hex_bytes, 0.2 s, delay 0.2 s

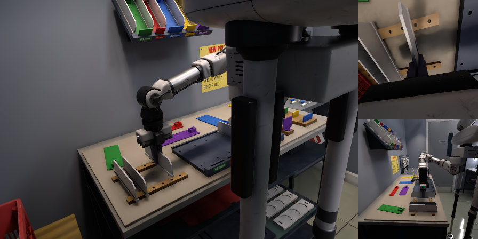R -112 412 712, -1 100 0, 84 1 55, 4. Base. Camera 484, -3 36 93, 100 9 0

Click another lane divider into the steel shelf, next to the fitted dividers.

7F8A437F4800800800FFF800800800
